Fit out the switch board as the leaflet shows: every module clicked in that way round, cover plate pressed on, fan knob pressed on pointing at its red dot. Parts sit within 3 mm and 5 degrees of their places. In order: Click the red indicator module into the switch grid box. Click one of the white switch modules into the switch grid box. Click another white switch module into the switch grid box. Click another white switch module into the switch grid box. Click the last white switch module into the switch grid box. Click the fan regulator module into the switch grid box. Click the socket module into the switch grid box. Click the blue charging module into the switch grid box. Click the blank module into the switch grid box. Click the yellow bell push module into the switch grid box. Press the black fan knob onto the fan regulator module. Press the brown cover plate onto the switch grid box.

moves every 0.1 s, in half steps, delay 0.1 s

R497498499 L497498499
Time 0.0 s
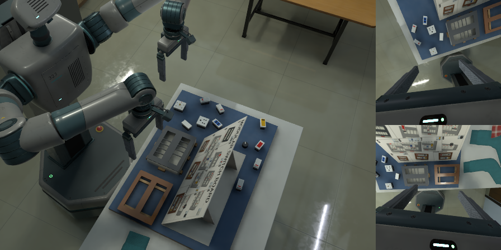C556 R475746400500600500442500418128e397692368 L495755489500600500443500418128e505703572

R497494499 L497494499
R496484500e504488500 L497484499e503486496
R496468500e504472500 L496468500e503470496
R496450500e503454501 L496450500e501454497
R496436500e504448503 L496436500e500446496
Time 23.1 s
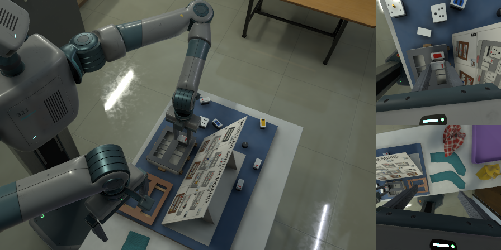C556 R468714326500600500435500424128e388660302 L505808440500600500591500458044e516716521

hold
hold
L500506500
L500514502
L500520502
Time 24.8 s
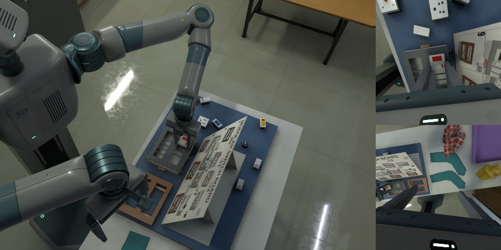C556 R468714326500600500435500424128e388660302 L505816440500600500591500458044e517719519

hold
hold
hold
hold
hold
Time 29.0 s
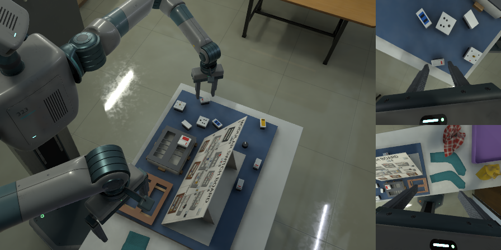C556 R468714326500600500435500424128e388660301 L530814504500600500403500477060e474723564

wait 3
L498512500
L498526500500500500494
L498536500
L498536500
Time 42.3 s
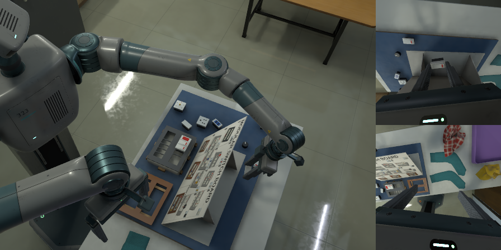C556 R468714326500600500435500424128e387659302 L564786397467594506481500402044e527716454

L480344505502452502500e497424534
L466350511500452502500e499426552
L439370524500450502500
L415394538500450502500
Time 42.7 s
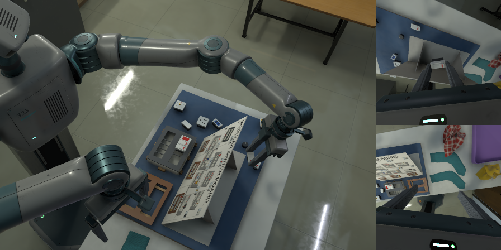C556 R468714326500600500435500424128e387660302 L562761397466594498507500400044e527703462

L391434551500448502500
L376474559500448502500
L372516561498446502500
L374546561498446504500e474528645
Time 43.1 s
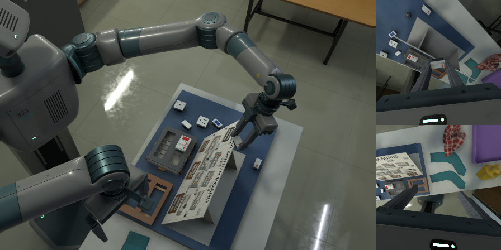C556 R468714326500600500435500424128e387660302 L547748404469594488536500407044e526697485

L380572559498448504500
L388588557500450504500
L399602553500450502500
L407612551500452502500
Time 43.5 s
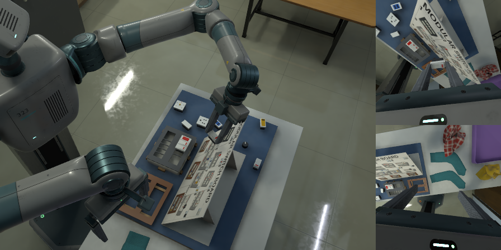C556 R468714326500600500435500424128e387660302 L528758413474594479562500421044e521702508

L411618550498454502500
L415622548498456502500
L417626546500458502500
L423628544500462500500e469538553
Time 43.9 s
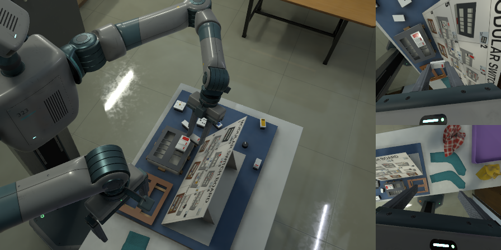C556 R468714326500600500435500424128e387660302 L514777421480594473580500440044e514711524

L431626538500472500500e477532539
L443618532498480500500
L459596523
L476572513
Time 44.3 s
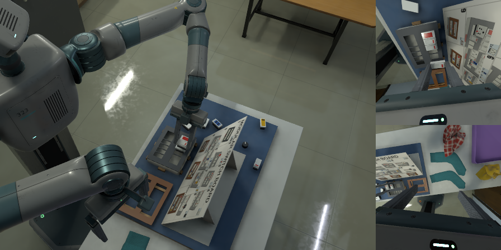C556 R468714326500600500435500424128e388660301 L503798428485594470590500456044e510717531

L488542506
hold
hold
hold
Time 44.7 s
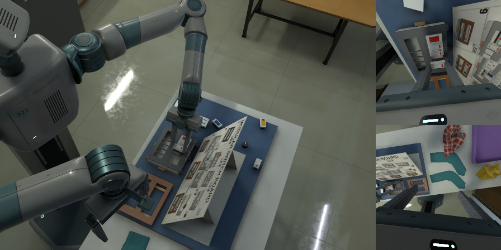C556 R468714326500600500435500424128e388660302 L500807429485594469591500458044e510719532

hold
L498506500
L498514500
L498520500
L498522500
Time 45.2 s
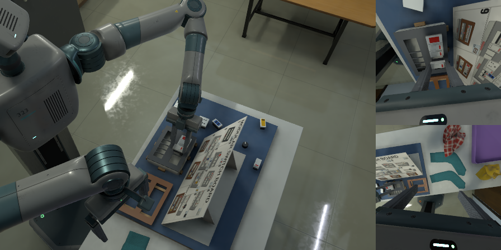C556 R468714326500600500435500424128e388660302 L501808429485594469591500458044e510720532

L498524500
L498526500
L498528502
L498526500
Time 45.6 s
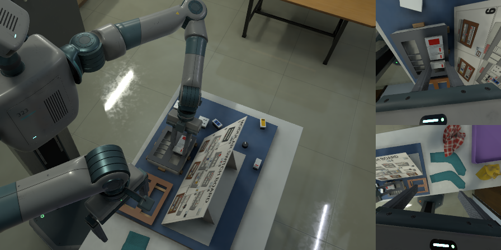C556 R468714326500600500435500424128e388660302 L501813429485594469591500458044e510721531

L498524500
L498518500
hold
hold
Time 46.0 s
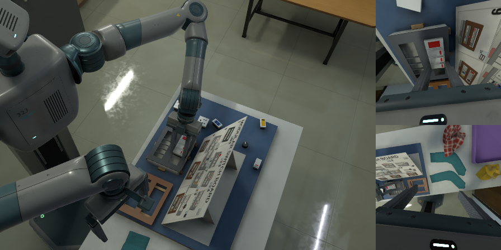C556 R468714326500600500435500424128e388660302 L501816429485594469591500458044e511722530

L498506500
L498500500
L498498500
hold
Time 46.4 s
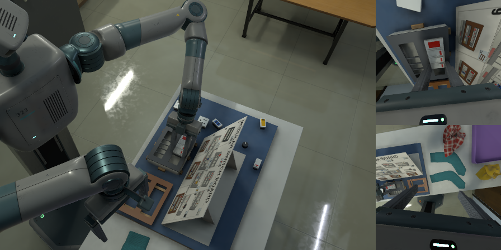C556 R468714326500600500435500424128e388660302 L501816429485594469591500458044e511722530

hold
hold
hold
L498498500502500500516
hold
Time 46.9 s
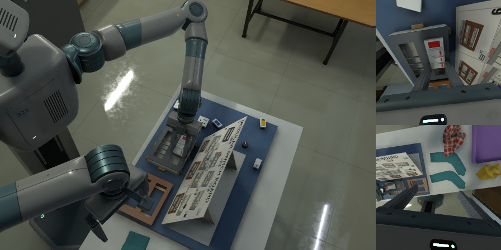C556 R468714326500600500435500424128e388660302 L501816429485594469591500458044e511722530

hold
hold
L496494500
L496480500
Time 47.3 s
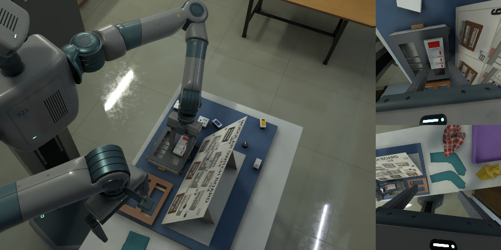C556 R468714326500600500435500424128e388660302 L501816429485594470591501458060e511722529

L500458502
L514430516
L531414535
L558426568
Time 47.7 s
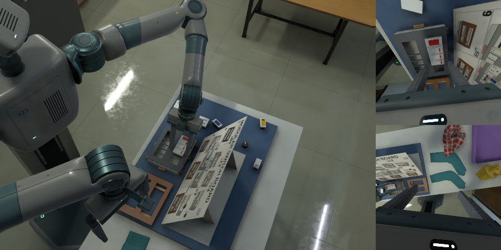C556 R468714326500600500435500424128e388660302 L502809430485594469591500458060e510721531

L583450594
L603476613
L613490615500502500500
L619496603502514498500
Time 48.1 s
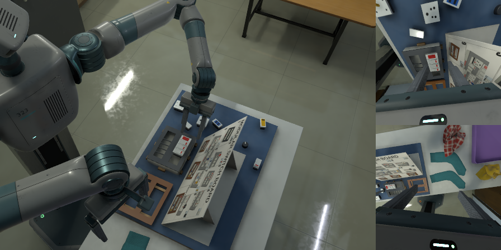C556 R468714326500600500435500424128e388660302 L515801445485594469591500458060e501719543

L624498587504530498500
L630498564504546496500
Re504502500 L633498540506556496500e562490430
L636498518506564494500
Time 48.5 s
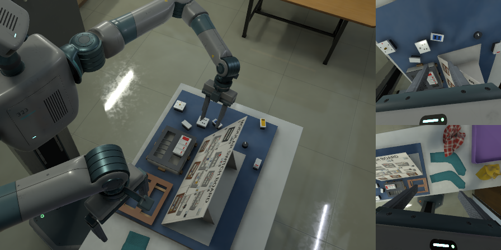C556 R468714326500600500435500424128e387660301 L536801459481594473582500443060e498718546

L634496500506568492500
L630498484506572490500
L627498471506574490500
L625498461506574490500
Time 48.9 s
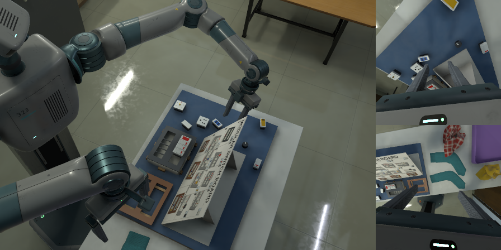C556 R468714326500600500435500424128e387660301 L558801460475595483556500417060e511717530

L621498453504574488500e575502332
L618500443504576488500e563506318
L610498431504576488500
L590498410502574488500
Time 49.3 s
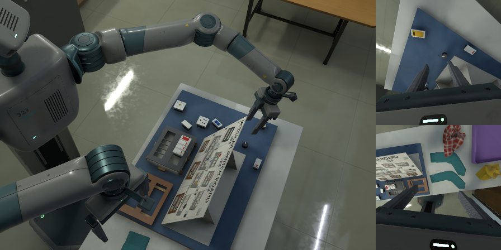C556 R468714326500600500435500424128e387660301 L578801453475597495517499401060e523717505

L565500392502572488500
L523504379500568490500
L487510374500564490500
L465534387500552490500
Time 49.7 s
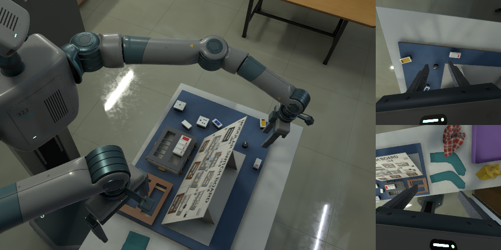C556 R468714326500600500435500424128e387659301 L588802436479598504478499402060e528719477

L462556409500540492500
L472566441500524496500
L483560468
L492540486
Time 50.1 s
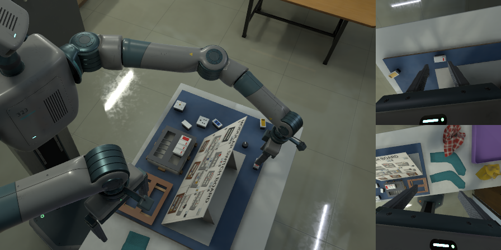C556 R468714326500600500435500424128e387659301 L583810422484598508457501410060e528722469

hold
hold
hold
hold
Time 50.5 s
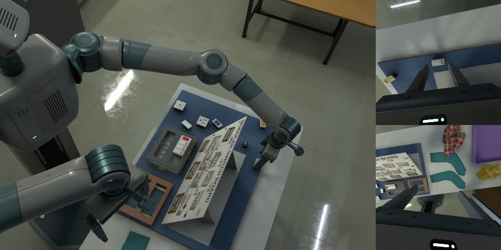C556 R468714326500600500435500424128e387659301 L583814421484598508457500410060e528725466

hold
L496512500
L494526502500498500494
L494536502
L496536502
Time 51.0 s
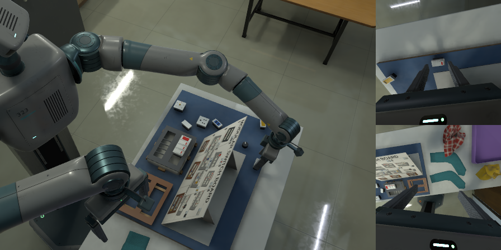C556 R468714326500600500435500424128e387659301 L583816421484598508457500410058e527727466

L496524500
hold
L496502500
L496498502500500498478
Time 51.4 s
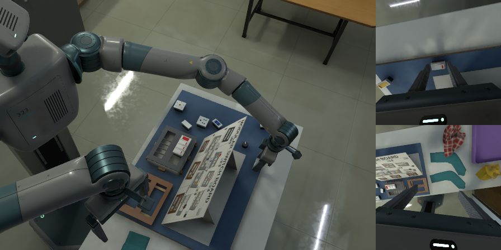C556 R468714326500600500435500424128e387659301 L583821421484598508457500410054e527730465

hold
hold
hold
hold
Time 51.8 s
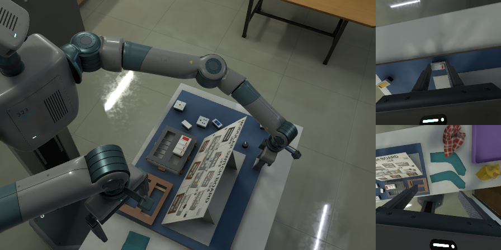C556 R468714326500600500435500424128e387659301 L583821422484598508457501410044e527730465

hold
L496476500
L494454502
L490420514498488500500
L481398528498474500500e506436562
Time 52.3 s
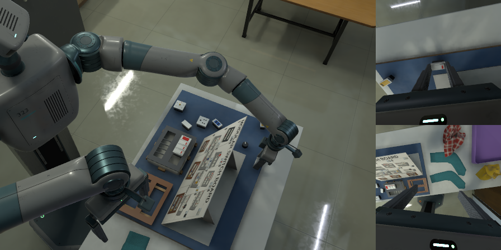C556 R468714326500600500435500424128e387659301 L583818422485599508457501410044e527728466

L466394557500456500500
L450408583500444502500
L439438604500434502500
L433466616498428502500
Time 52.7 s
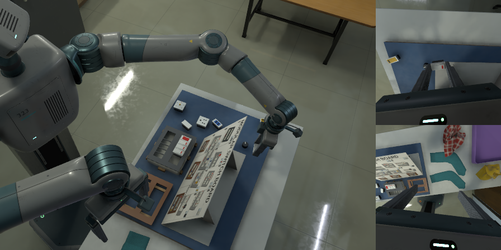C556 R468714326500600500435500424128e387660302 L578802431484599504480501402044e528717482

L431486618500424502500
L427494618500422502500
L419496610500420502500
L411498602498418502500
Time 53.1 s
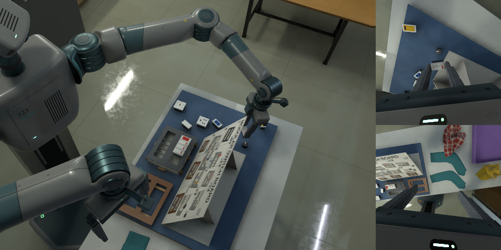C556 R468714326500600500435500424128e387660302 L567800449484599497522500402044e521714509

L396498585498420502500
L384498567500420502500
L369498540500424502500
L362498514500426502500
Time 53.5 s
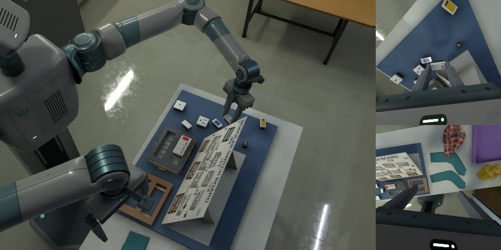C556 R468714326500600500435500424128e387660301 L551800463488599490562499422044e509716533

L356498488498430502500
L353498468498438502500
L347498450498456502500
L344498438500474502500
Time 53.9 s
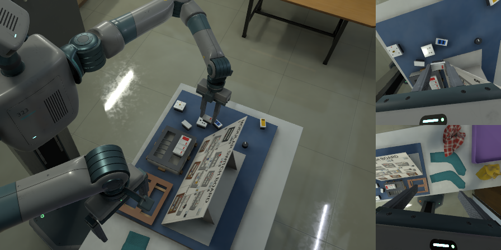C556 R468714326500600500435500424128e387660301 L528800461493599485587499451044e498718546

L340498432500488502500
L340502430e541496457
L350514434e552496443
L368528440e560498428
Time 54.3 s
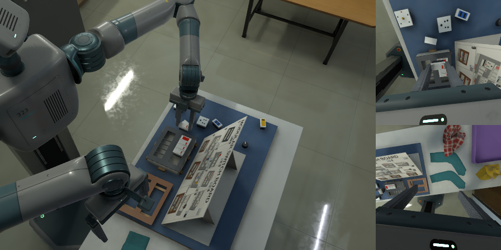C556 R468714326500600500435500424128e388660301 L503800450494599485591499458044e499718545

L405540457
L441544472
L470532487
hold
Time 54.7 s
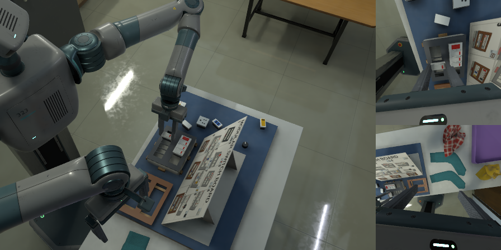C556 R468714326500600500435500424128e388660301 L489806443493599485591500458044e507718535

hold
hold
hold
hold
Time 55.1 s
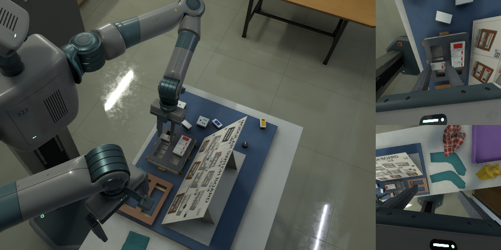C556 R468714326500600500435500424128e388660302 L488808443493599484591500458044e508719534

L498506500
L496514500
L496520500
L496522500
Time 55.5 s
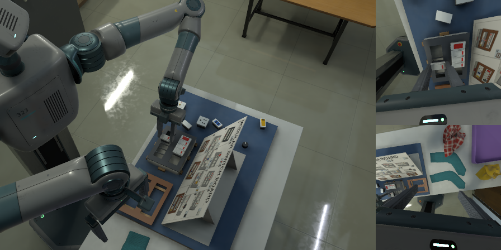C556 R468714326500600500435500424128e388660301 L488809443493599485591500458044e509719533

L498524500
L498526500
L498526500
L498528502
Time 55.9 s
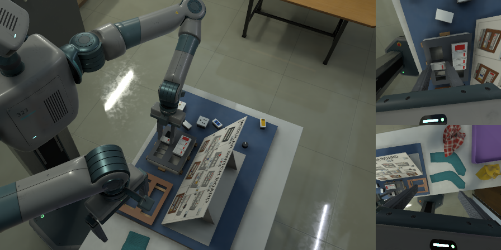C556 R468714326500600500435500424128e388660301 L488813443493599484591500458044e509721532

L498524500
L498518500
hold
hold
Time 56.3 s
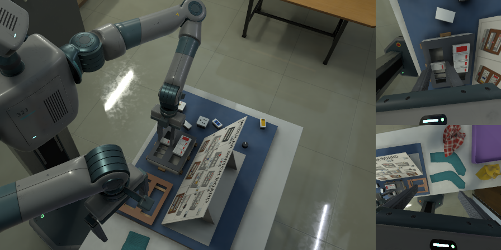C556 R468714326500600500435500424128e388660301 L488816443493598484591500458044e510722532

L498504500
L498500500
L498498500
hold
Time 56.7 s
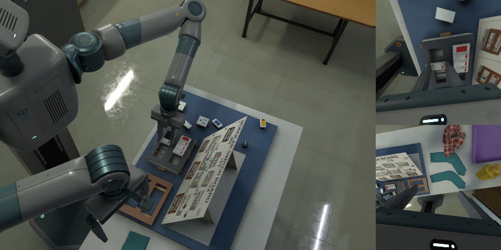C556 R468714326500600500435500424128e388660301 L488816443492598484591500458044e510722532

hold
hold
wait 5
L498500500500500500516
hold
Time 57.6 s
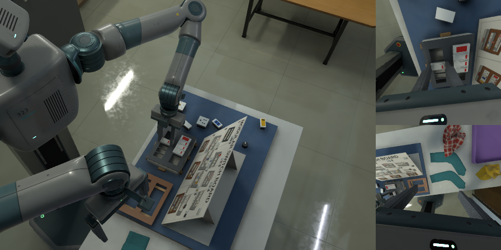C556 R468714326500600500435500424128e388660301 L488816443492598484591500458044e510722532

hold
L498498500
L498490504
L500474510500504498500
L505464530502516498500
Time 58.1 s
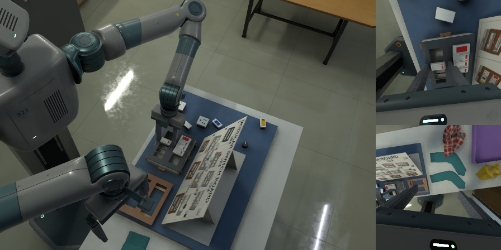C556 R468714326500600500435500424128e388660301 L488816443492598484591500458060e509722532

L511460554504538496500
L516466578506560496500
L521474593506578494500
L523484601508590492500
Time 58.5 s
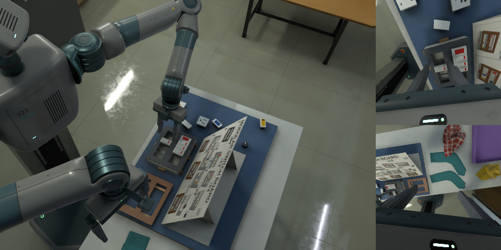C556 R468714326500600500435500424128e388660301 L489811450492599487582500443060e504720540

L525492601508596492500
L525496601508600490500
L525498599506600490500e430506558
L525500599504600488500
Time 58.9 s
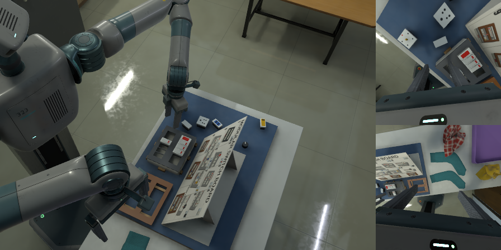C556 R468714326500600500435500424128e388660301 L494809466491599495544499410060e493719551

L527502599502600488500
L527508599500594488500
L525514597500584490500
L522520585500564492500
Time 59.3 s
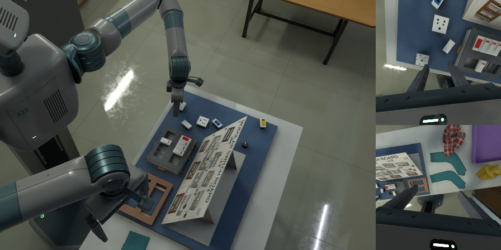C556 R468714326500600500435500424128e388660301 L498810482496600500490499401060e479720562

L516526564500542494500e447500529
L511524540
L505516520
hold
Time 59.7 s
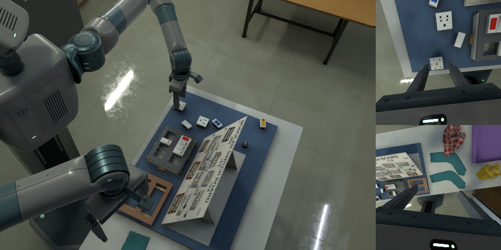C556 R468714326500600500435500424128e388660301 L502814494500600500462499408060e468720568

hold
hold
hold
L496512500
L494526500500500500494
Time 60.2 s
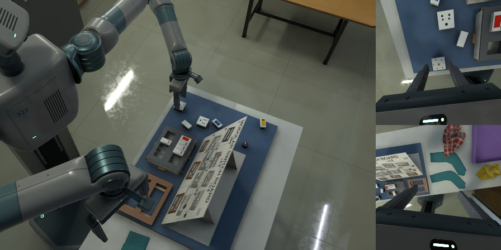C556 R468714326500600500435500424128e388660301 L502815495500600500461500408060e468720568

L494538500
L496536500
L498526500
hold
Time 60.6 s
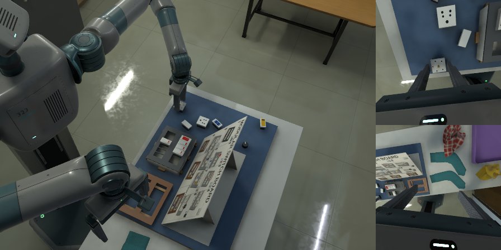C556 R468714326500600500435500424128e388660301 L502821495500600500461500408054e470720567

hold
L496498500500500500478
hold
hold
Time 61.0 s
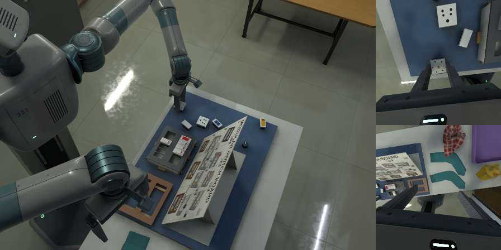C556 R468714326500600500435500424128e388660301 L502822495500600500461500408044e471720567

hold
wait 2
L498480498
L498462496500496498500
L496444488500474498500e488506506
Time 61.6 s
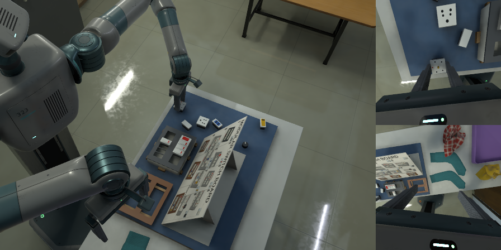C556 R468714326500600500435500424128e388660301 L502821495500600500461500408044e471720567

L495436480500448500500e496508502
L495438468500420500500e512512492
L495444458500402500500e528508485
L495452448500392500500e545508473
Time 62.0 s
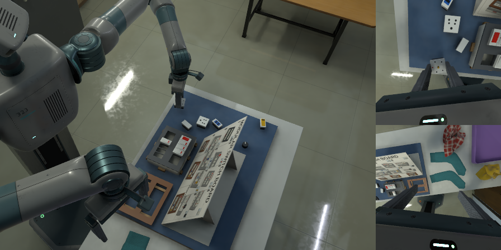C556 R468714326500600500435500424128e388660301 L501811491500600500490500401044e469721567

L496462444500388500500e553506469
L494472442500386500500
L494478444500384500500
L494484444498384500500
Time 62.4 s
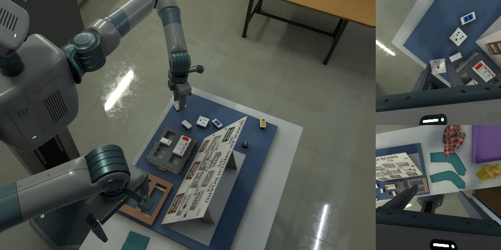C556 R468714326500600500435500424128e388660301 L501805482500600501550500413044e477722563

L492488444498384500500
L494492442498384500500
L494494444500382500500
L494496444500382500500
